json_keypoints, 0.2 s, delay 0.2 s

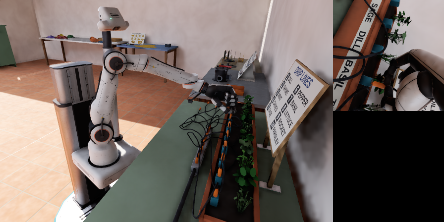R 530 513 980, 87 -21 -45, 24 97 0, 0, tips 26 59 153, 34 76 158, 9 64 89, -14 61 79, -31 60 72. Base. Camera 882 -432 1420, -60 68 -43, 74 67 3
{"arm": {"points": [426.0, 538.5, 1034.4, 527.5, 503.2, 980.2, 532.3, 522.6, 980.3], "thumb": [25.8, 58.8, 152.7], "index": [34.0, 75.5, 158.0], "middle": [9.4, 64.1, 88.9], "ring": [-14.1, 61.0, 79.1], "little": [-31.1, 59.8, 72.1]}, "base": [0.0, 0.0, 0.000]}

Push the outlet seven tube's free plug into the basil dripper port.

{"arm": {"points": [428.6, 542.3, 1028.5, 528.2, 501.7, 974.3, 534.0, 520.8, 974.4], "thumb": [26.3, 71.1, 146.8], "index": [29.5, 61.8, 148.2], "middle": [9.4, 63.4, 89.6], "ring": [-14.2, 60.7, 79.4], "little": [-30.2, 59.2, 72.4]}, "base": [0.0, 0.2, 0.000]}
